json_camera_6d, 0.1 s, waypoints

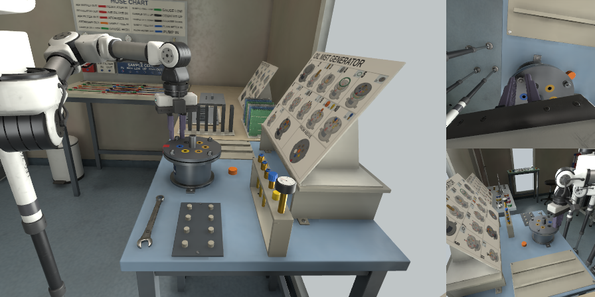R -138 -42 749, -5 91 40, 92 -11 38, 20. Camera 1237, 5 -92 -40
{"arm": {"position": [-0.138, -0.042, 0.749], "rotation": [-0.391, -0.388, 0.835, 0.919, -0.111, 0.378], "gripper": 0.020}}

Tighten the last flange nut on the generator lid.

{"arm": {"position": [-0.138, -0.041, 0.748], "rotation": [-0.798, -0.279, 0.534, 0.601, -0.289, 0.745], "gripper": 0.020}}
